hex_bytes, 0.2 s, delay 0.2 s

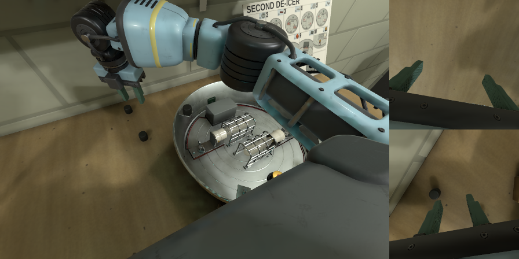R -192 332 389, 3 99 11, 97 0 -23, 44. L -465 265 -58, 1 100 0, 90 -1 43, 110. Base. Head -26 52. Camera 414, 0 78 62, 100 0 0

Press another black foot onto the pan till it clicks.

84A74785C8928985229A2800800800800800800000800800800800800
